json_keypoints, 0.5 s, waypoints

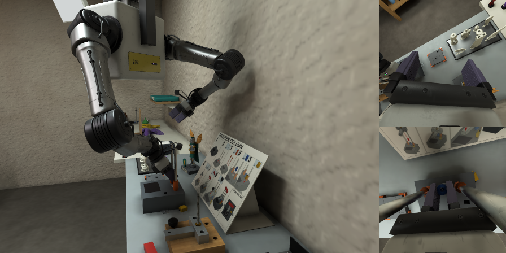R 208 5 114, 42 39 -82, 69 -73 0, 19. L 57 278 322, -65 -40 -64, -20 91 -37, 94. Camera 725 -807 505, -46 87 -18, 88 47 0
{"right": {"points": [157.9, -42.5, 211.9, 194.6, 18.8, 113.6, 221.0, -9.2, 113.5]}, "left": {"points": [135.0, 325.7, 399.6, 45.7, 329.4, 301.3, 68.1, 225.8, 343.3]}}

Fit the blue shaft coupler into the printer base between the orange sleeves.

{"right": {"points": [156.0, -42.8, 204.1, 198.8, 11.8, 105.7, 212.6, -2.9, 105.6]}}
